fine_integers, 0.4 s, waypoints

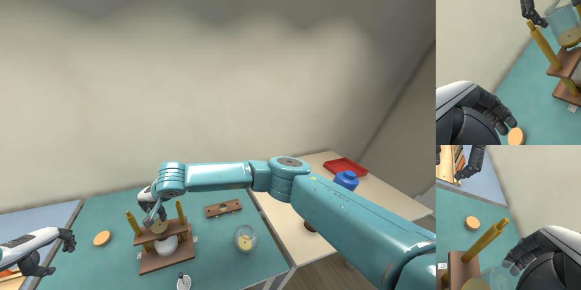R 468 96 238, 0 0 -100, 71 70 0, 51, tips 15 13 124, 21 79 125, 4 79 125. L 411 336 222, 0 -1 -100, -94 35 0, 33, tips 15 -23 124, 21 -70 126, 4 -71 125. Base. Camera 135 -25 685, 82 -23 -53, -27 -96 0
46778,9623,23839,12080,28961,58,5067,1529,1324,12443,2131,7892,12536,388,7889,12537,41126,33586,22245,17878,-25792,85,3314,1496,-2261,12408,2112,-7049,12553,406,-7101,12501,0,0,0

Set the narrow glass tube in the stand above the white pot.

46799,9621,23316,12023,28808,-40,3618,1615,3200,12145,2023,6633,12366,414,7160,12405,41118,33596,22238,17878,-25789,86,3284,1544,-2242,12374,2108,-7026,12495,411,-7037,12507,0,4,0
